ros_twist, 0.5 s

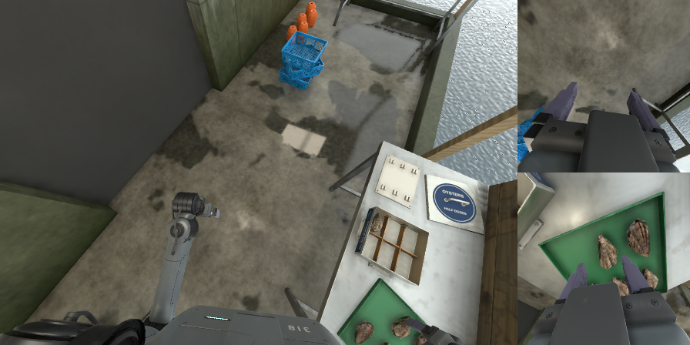R -33 -586 99, 0 0 -100, -80 -60 0, 66. L 304 246 109, 0 0 -100, 0 -100 0, 94. Base. Camera 216 5 870, 37 4 -93, 10 -100 0

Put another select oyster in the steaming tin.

right_twist: {linear: {x: -0.023, y: -0.002, z: -0.030}, angular: {x: 0.00, y: 0.00, z: -0.02}}
right_gripper: {position: 0.066}
left_twist: {linear: {x: 0.000, y: 0.000, z: 0.000}, angular: {x: 0.00, y: 0.00, z: 0.00}}
left_gripper: {position: 0.094}
cmd_vel: {linear: {x: 0.000, y: 0.000}, angular: {z: 0.000}}
